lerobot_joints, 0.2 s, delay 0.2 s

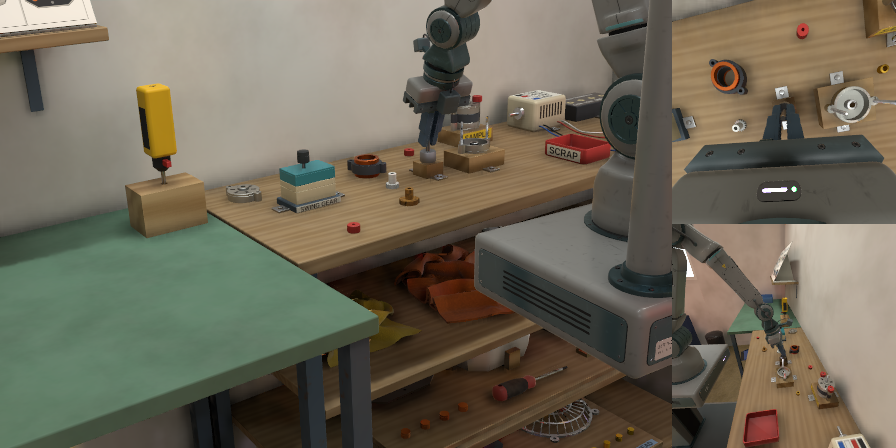R joints -9 17 0 128 -14 16 -156, 509 58 870, 34 -1 -94, -3 -100 0, 7. Torso joints 440. Camera -677 889 1252, 83 -44 -35, -48 -87 -4
{"j1.pos": -9.4, "j2.pos": 16.6, "j3.pos": -0.2, "j4.pos": 128.2, "j5.pos": -13.7, "j6.pos": 15.9, "j7.pos": -156.4, "grip.pos": 7, "t1.pos": 440.1}

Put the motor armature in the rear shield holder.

{"j1.pos": -8.2, "j2.pos": 14.5, "j3.pos": 1.1, "j4.pos": 127.5, "j5.pos": -12.8, "j6.pos": 18.6, "j7.pos": -157.4, "grip.pos": 0, "t1.pos": 440.1}
